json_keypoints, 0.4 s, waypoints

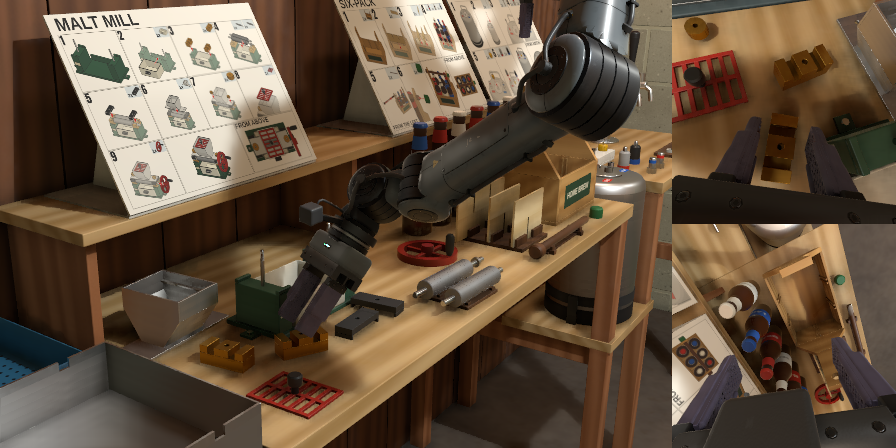R 396 -419 1174, 3 2 -100, -98 22 -2, 94. L 337 498 851, 26 56 -79, 91 -42 0, 46. Base. Camera -347 1329 1332, 57 -76 -30, -80 -60 0
{"right": {"points": [393.4, -421.2, 1293.9, 452.0, -431.9, 1175.1, 340.8, -406.7, 1172.7]}, "left": {"points": [306.6, 431.1, 946.3, 367.3, 483.9, 851.3, 307.3, 511.7, 851.5]}, "base": [0.0, 0.0, 0.000]}

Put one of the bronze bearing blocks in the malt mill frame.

{"right": {"points": [393.4, -421.2, 1293.9, 452.0, -431.9, 1175.2, 340.8, -406.7, 1172.8]}, "left": {"points": [306.4, 430.8, 919.8, 367.3, 483.5, 824.9, 307.4, 511.3, 825.0]}}
